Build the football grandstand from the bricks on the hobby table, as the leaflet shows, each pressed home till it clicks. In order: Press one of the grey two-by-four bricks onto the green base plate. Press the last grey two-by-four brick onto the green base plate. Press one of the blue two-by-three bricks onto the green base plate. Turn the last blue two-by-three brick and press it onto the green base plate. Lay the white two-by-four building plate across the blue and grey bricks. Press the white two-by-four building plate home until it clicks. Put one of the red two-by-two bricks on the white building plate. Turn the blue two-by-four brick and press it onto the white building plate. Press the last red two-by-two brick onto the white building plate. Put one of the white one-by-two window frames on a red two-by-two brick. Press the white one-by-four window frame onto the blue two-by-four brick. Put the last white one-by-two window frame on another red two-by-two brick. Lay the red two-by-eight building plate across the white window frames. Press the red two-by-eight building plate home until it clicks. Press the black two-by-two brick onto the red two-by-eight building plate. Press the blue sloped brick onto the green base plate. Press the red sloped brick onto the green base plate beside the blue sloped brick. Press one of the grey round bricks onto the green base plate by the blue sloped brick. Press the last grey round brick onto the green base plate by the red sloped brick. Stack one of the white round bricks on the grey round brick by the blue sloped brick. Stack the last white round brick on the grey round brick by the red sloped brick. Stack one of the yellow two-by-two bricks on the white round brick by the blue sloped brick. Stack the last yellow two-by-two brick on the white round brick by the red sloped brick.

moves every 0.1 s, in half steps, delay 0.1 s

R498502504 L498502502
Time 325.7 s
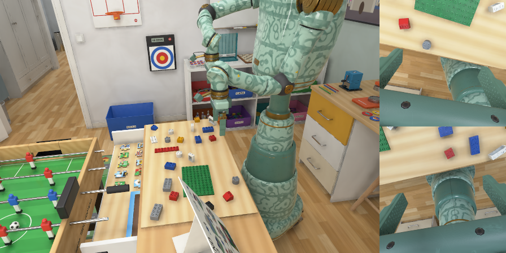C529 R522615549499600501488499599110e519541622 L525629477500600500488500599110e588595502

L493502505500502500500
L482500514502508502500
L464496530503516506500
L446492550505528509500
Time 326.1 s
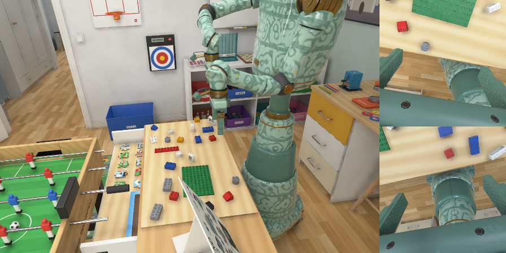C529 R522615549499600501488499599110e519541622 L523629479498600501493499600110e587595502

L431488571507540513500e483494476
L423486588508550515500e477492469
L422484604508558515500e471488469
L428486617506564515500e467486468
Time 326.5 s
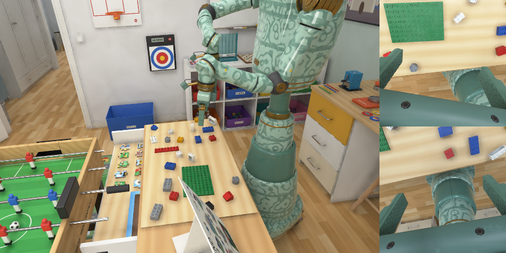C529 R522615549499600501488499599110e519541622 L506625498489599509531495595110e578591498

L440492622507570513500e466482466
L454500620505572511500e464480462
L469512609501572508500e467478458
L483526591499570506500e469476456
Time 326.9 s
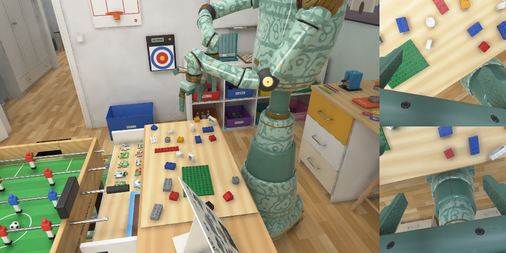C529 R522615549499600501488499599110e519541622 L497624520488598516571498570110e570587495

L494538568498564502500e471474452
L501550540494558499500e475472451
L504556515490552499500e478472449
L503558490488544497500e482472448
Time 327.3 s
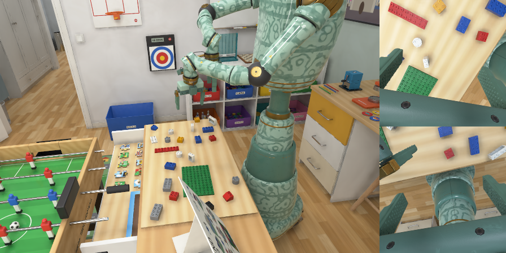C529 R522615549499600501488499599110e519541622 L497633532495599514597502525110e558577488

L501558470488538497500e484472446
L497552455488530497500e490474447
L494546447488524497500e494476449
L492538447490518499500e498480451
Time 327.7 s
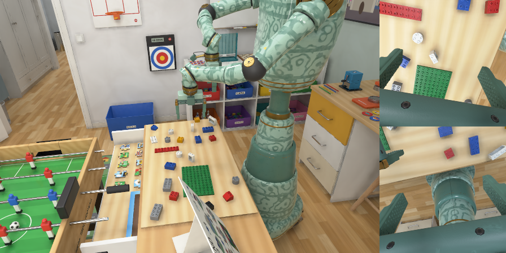C529 R522615549499600501488499599110e519541622 L497643525499600507600501502110e553572484

L491528455492512499500e501484456
L490520465492508499500e502486462
R498504502 L490512479
L495506491498502500500
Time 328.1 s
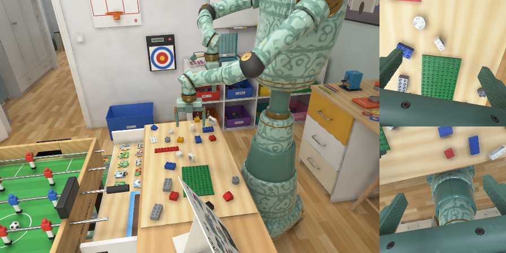C529 R522615549499600501488499599110e519541622 L497648515500600500600500493110e551567481

L496504500
hold
hold
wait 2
L492506503
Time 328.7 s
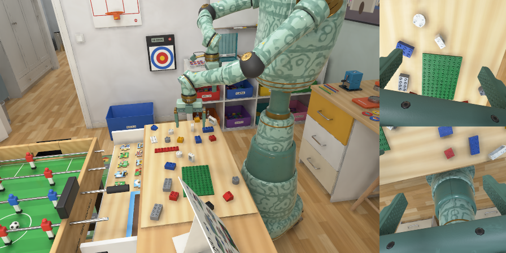C529 R522615549499600501488499599110e519541622 L497648515500600500600500493110e551567480

L489508505
hold
hold
hold
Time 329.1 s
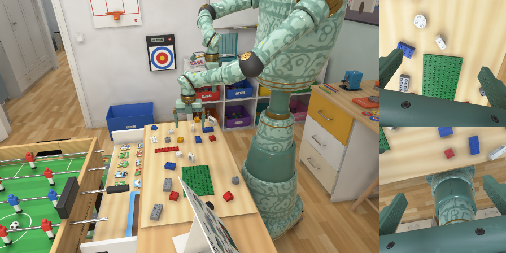C529 R522615549499600501488499599110e519541622 L496649515500600500600500493110e550567482

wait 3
Re497502475 Le510506465
hold
R496500502e497504475 Le511512461
R496500502e495504475
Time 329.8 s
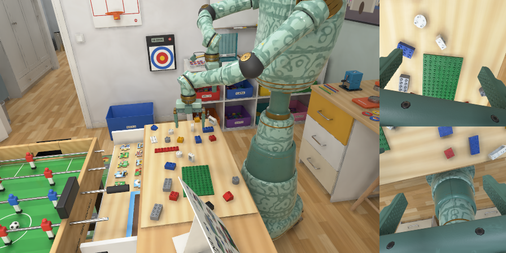C529 R522615549499600501488499599110e519542622 L496649515500600500600500493110e550568480

Re495506475 L496504502e511516459
Re495506475 Le511514461
Re495506475 Le509516461
Re493506475 Le509516459
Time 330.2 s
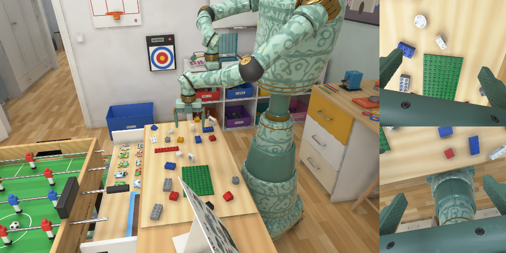C529 R522615549499600501488499599110e518544622 L496649515500600500600500493110e549572477

Re493508475 Le509518459
R498502504e493510477 Le509520459
Re493510477 Le507520459
Re493512475 L496502502e507522457
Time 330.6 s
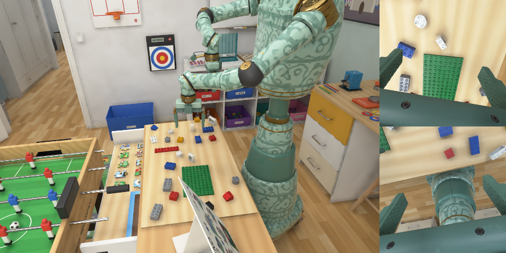C529 R522615549499600501488499599110e517546623 L496649515500600500600500493110e548576474

Re491512475 Le507522459
Re491512475 Le507524459
Re491512475 Le505524458
Re491514473 Le505524458
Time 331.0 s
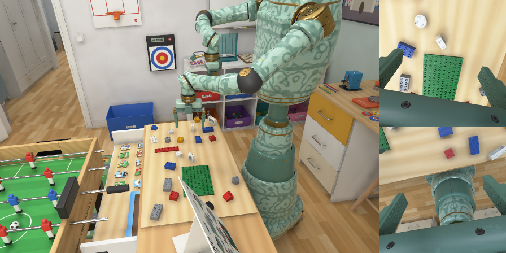C529 R522615549499600501488499599110e515550623 L496649515500600500600500493110e547581470

Re491514473 L498504504e505524460
Re491514473 Le503522460
R498502504e491514473 Le503524460
Re489514473 Le502524462
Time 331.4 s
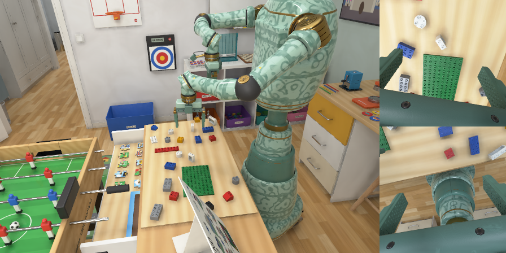C529 R522614549499600501488499599110e513554624 L496649515500600500600500493110e545586467

Re491512471 Le502522462
Re491512471 L496502504e502522464
Re491512471 Le502522464
Re492512469 Le502520464
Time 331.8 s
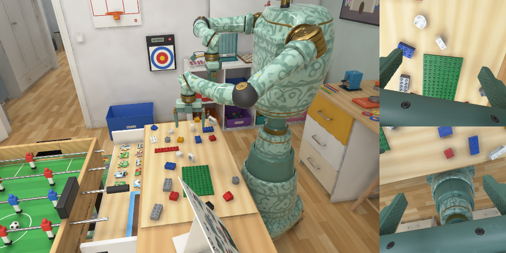C529 R522614549499600501488499599110e511557624 L496648515500600500600500493110e542591464

Re492512469 Le502518464
Re492512469 Le502518464
R498504504e492512469 L498504502500500500500e502520466
Re492512469 Le502518466
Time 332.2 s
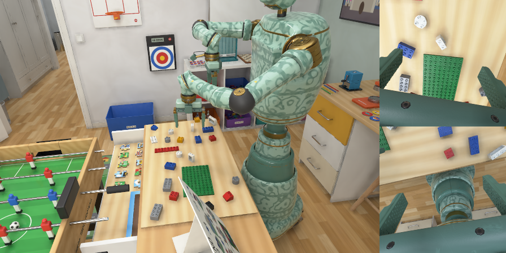C529 R522614549499600501488499599110e510560624 L496648515500600500600500493110e540594462

Re492512469 Le500516468
Re492510467 Le500516468
Re492510467 Le500518468
Re492512467 Le499518470
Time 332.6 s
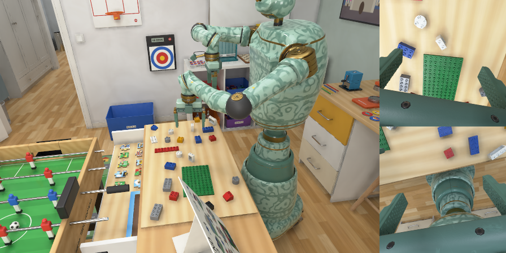C529 R522614549499600501488499599110e508565623 L496649515499600500600501493110e536598459

Re492512467 L496502504e499516470
Re492510467 Le499514470
R498504504e492510467 Le499514470
Re492510467 Le499514470
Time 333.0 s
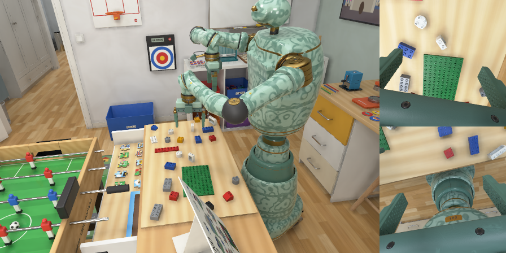C529 R522614549499600501488499599110e507568623 L496648515499600500600501493110e534601458

Re492510465 L498504502e499514470
R496504504e494510465 Le499514470
Re494508465 Le499514472
R496504502500498500500e494508465 Le499514472
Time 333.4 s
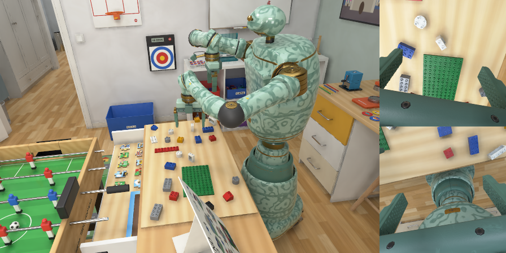C529 R522614549499600501488499599110e505572622 L496649515499600500600501493110e530604456

Re494510463 L498504504e499514472
Re494508465 Le499512472
R498504504e496506465 Le503510474
R498504504e498504466 Le505510474
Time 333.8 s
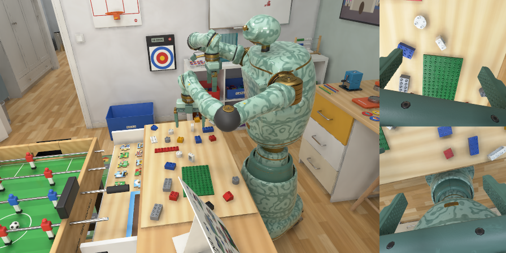C529 R522615549499600501487499599110e503576621 L496649515500600500600500493110e526606454

Re498502468 Le507510475
Re498502468 Le507510475
Re500500468 Le507508475
hold
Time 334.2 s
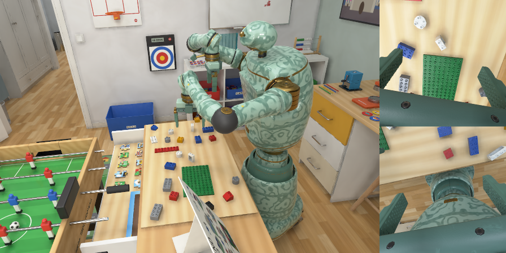C529 R522615549499600501488499599110e502578620 L496649515500600500600500493110e524608453

Re500498468 L496504504e511508477
R498504504e500498468 Le511508477
R496508504e501498470 Le511508475
Re501496470 L496504502
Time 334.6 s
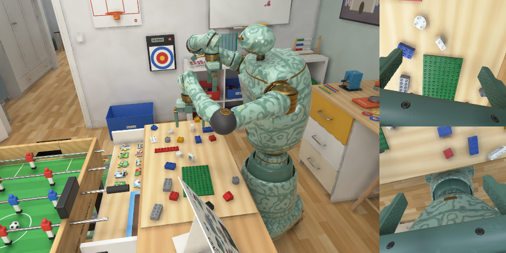C529 R522615549499600501487499599110e501580619 L496649515500600500600500493110e523608453

hold
L498504502
hold
hold
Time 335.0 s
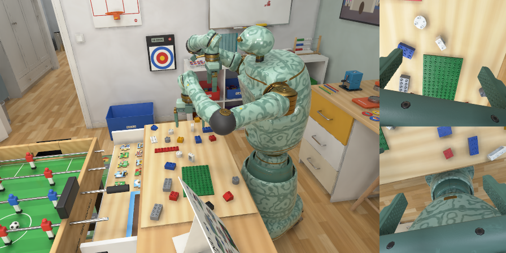C529 R522615549499600501487499599110e501580619 L496649515500600500600500493110e523608453

hold
hold
L487504494500502500460
L474504483500502500460
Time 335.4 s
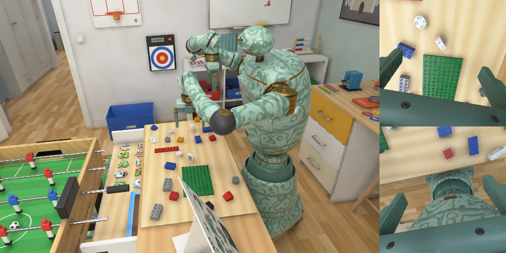C529 R522615549499600501487499599110e501580619 L495649514500600500600500492093e524609453

L454502464500502500460
L434504448500504500478
L421512438500504500500
L415524432500504500500
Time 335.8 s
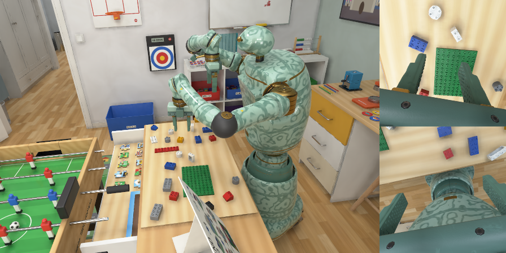C529 R522615549499600501487499599110e501580619 L484649505500600500600500490048e524610451

L412548429500506500500
L410568429500506500500e506568497
L412584429500506502500
L412590429
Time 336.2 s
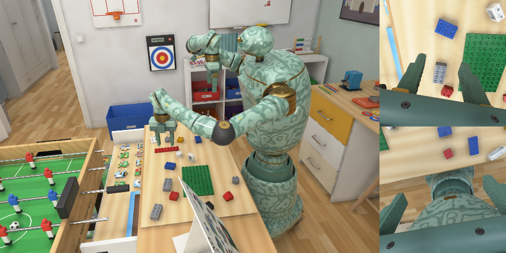C529 R522615549499600501487499599110e501580619 L464663488501600501599499486048e523624455

L417588434498504502500
L426582441498504502500
L445562457
L463540476500502504500
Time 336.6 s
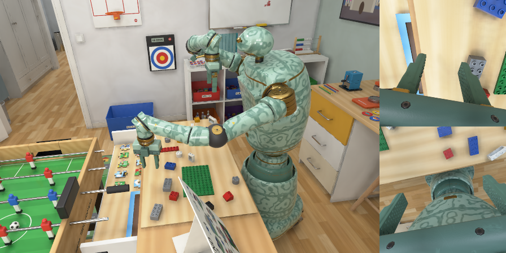C529 R522615549499600501487499599110e501580619 L450678475502600501599498484048e519629464

L477520489
L488508499
hold
hold
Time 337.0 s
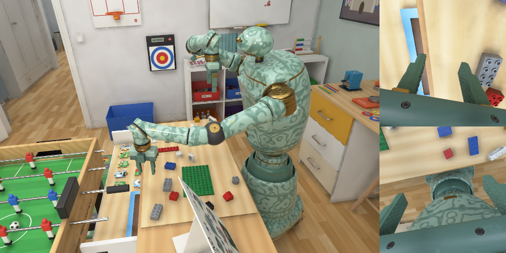C529 R522615549499600501487499599110e501580619 L447681473500600501598500483048e517629468

hold
B499505500
B497515499
R498502498 B495525499
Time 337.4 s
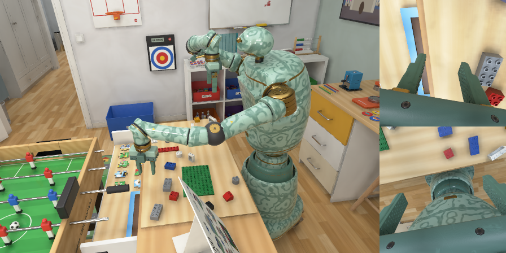C529 R522615548499600500488500599110e501580618 L448681472500600500598500483048e518629468

B493533499
B492540499
B491545498
B490548498
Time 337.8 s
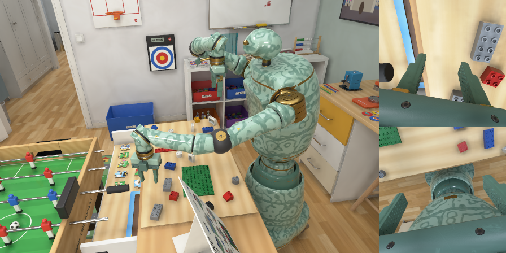C529 R528615533499600500488500599110e506580605 L452681457500600500598500482048e522629454

B490548498
B491545498
B492542499
B493536500
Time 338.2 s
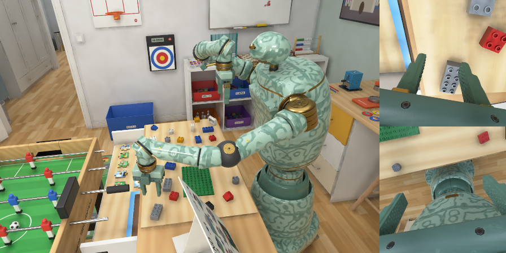C529 R535615510499600501488499599110e515579578 L459682435500600501598500482048e531630427

B494527499
B496517499
B498507500
hold
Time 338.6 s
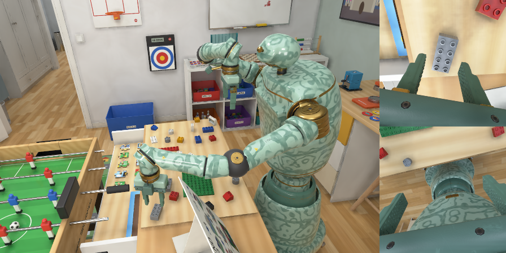C529 R537615503499600501489499599110e518579570 L461682428500600501598500482048e533630420

hold
hold
hold
hold
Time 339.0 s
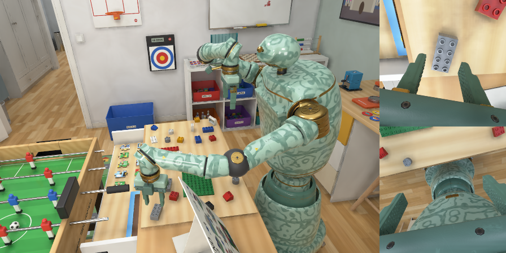C529 R537615503500600500489499599110e518579570 L461682428500600500598500482048e533630420

hold
R495524509500500500460
R488550521500500500460
R475570539500498500460
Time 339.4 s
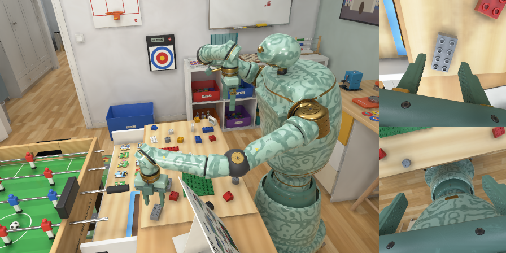C529 R536621505500600500489499599077e516583573 L461682428500600500598500482048e533630420

R464582554500498500486 L500502500
R458586566 L502514500
R454586571500498500500 L504528500
R451588573e512558588 L502538500498502500500
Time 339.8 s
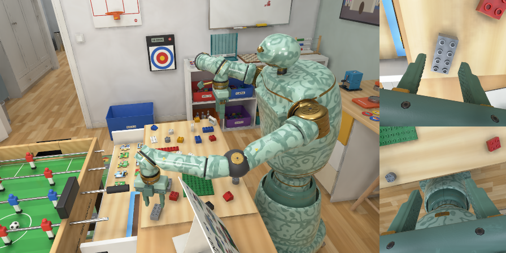C529 R526640519500600500487500599063e515596590 L461685428500600501598500482048e534631420

R453588573e519558583 L502540500
R453588575500498502500e527552580 L502526500
R451586573e532548574 L500512500500500500460
R451584573502498500500 L500502500500500500460
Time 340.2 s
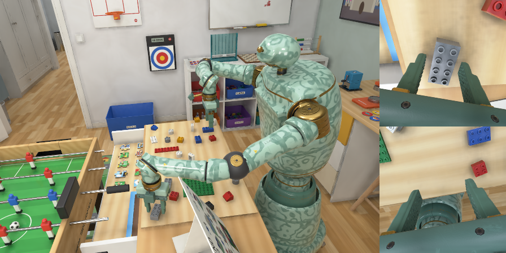C529 R515660536500600500486500599063e521608608 L461692428500600500598500481046e534634422

R451586573502498500500 L502500500500500500460
R454582567 L502500500500500500490
R461574558500498502500 L502498500500500500490
R471554543 L502498500500500500490
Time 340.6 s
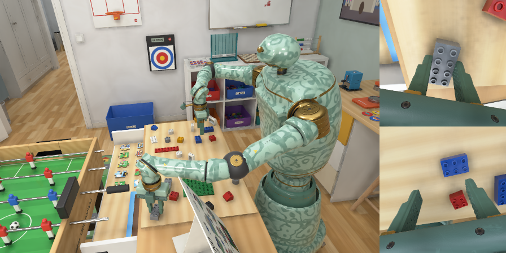C529 R507677549500600501484500599063e526614617 L461692428500600500598500481030e534634422

R481532526
R491514511
L500500500
hold
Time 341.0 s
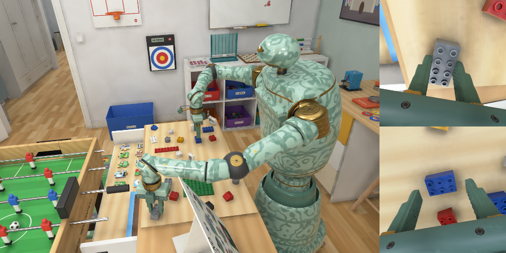C529 R503683554500600500484500599063e529618620 L462692428500600500598499481030e534634422

hold
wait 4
R502498498
hold
hold
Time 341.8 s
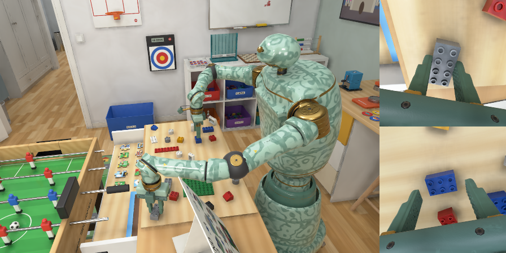C529 R503683554500600501484499599063e529618620 L461692428500600500598500481030e533634422

R500498500
hold
L502496500
L507482507
L514462516500496500500
L528444535500492500500
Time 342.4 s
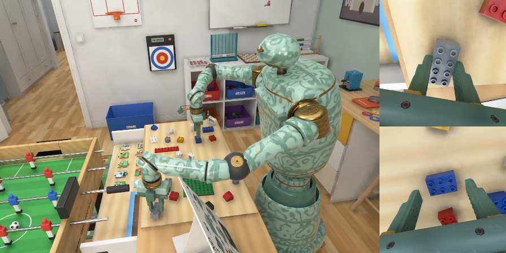C529 R503683554500600501484499599063e529617620 L463688430500600500598500482030e535634419

L544436555500490500500
L558456573500486498500
L567480582502482498500
L572494587502482498500
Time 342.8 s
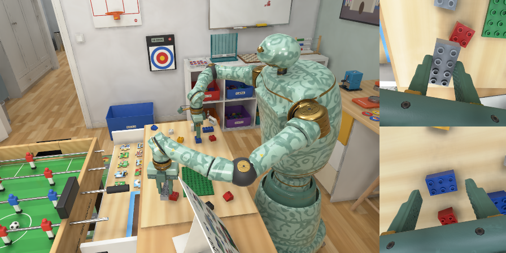C529 R503683554500600500484499599063e529617620 L474678445499600500600501493030e539635412

L572500587502482498500
L563502578500484496500
L551506564500488496500
L533522544502492498500
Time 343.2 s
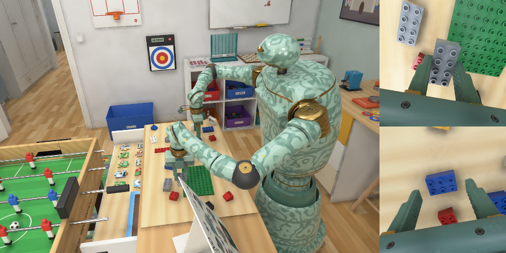C529 R503683554500600501484499599063e529617620 L486679460500600500600500503030e539635411

L517536524
L507536509500498500500
L504526502
L502514500
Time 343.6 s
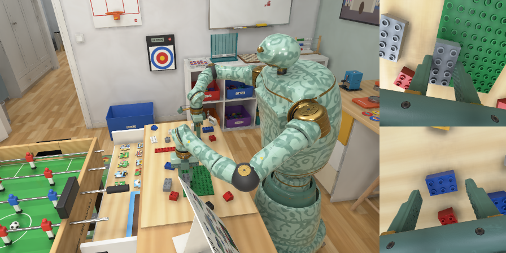C529 R503683554500600501484499599063e529617620 L490686465500600500600500506030e540639412

hold
hold
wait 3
L504496498
L506494499
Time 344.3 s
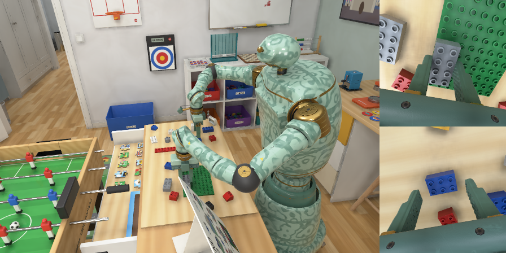C529 R503683554500600501484499599063e529617620 L490687464500600500600500506030e540640412

hold
hold
hold
L498498500
L498500500
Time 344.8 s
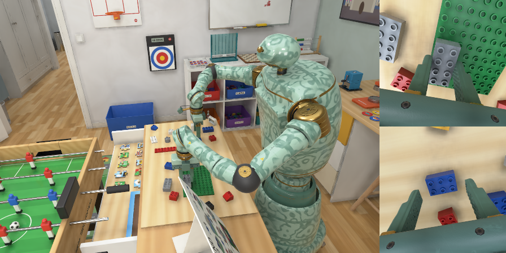C529 R503683554500600501484499599063e529617620 L491686464500600500600500506030e541639412

L498508502500502500500
L498514502
L498512500
L500508500
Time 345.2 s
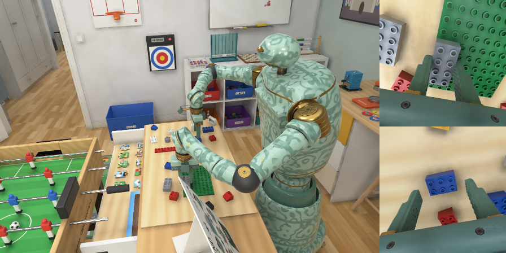C529 R503683554500600501484499599063e529617620 L490688464500600500600500505030e541640413

L502508500
L502514500
L502520500
R500500500 L502526500
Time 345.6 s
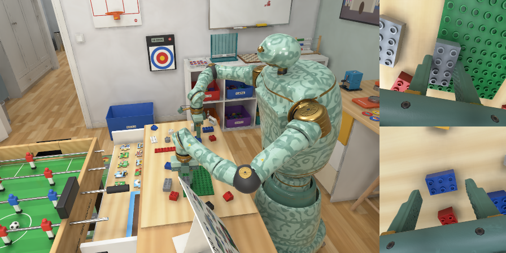C529 R503683554500600501484499599063e529617620 L490689464500600501600500506030e541641413

hold
hold
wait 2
L502510500
L502496500
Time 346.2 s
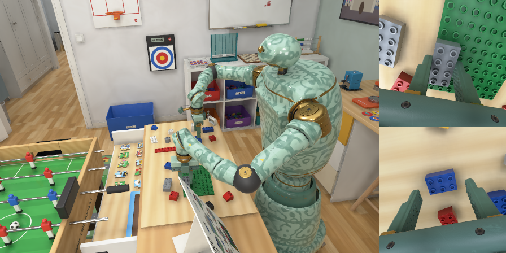C529 R504683554500600501484499599063e529617620 L490689464499600500600501506030e541641413

L502494500
L502494500500500502500
hold
L500500500
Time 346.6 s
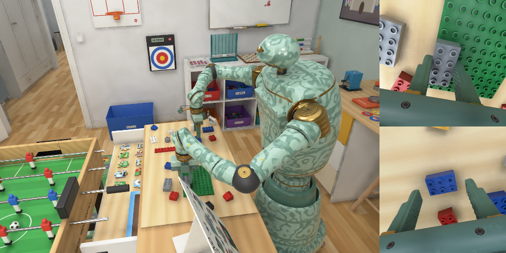C529 R503683554500600501484499599063e529617620 L490688464499600500600501505030e541641413

L500504500
L502506500
L502508500
L502514500
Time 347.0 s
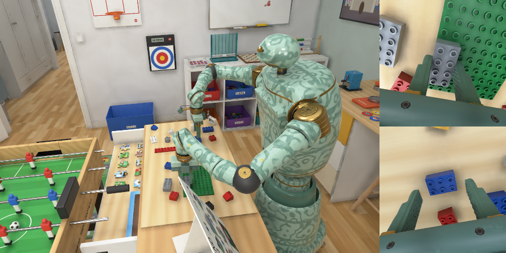C529 R503683554500600501484499599063e529617620 L490689464499600500600501506030e541641413

L502520500
L502524500
L502526500
hold
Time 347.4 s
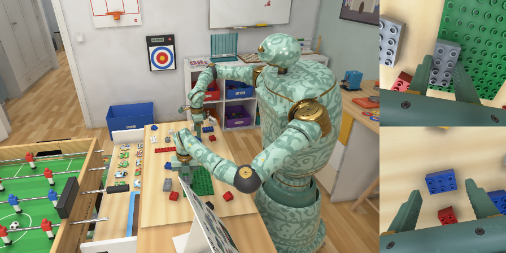C529 R504683554499600500484499599063e529617620 L490689464499600500600501506030e541641413

hold
L502510500
L502496500
L502494500
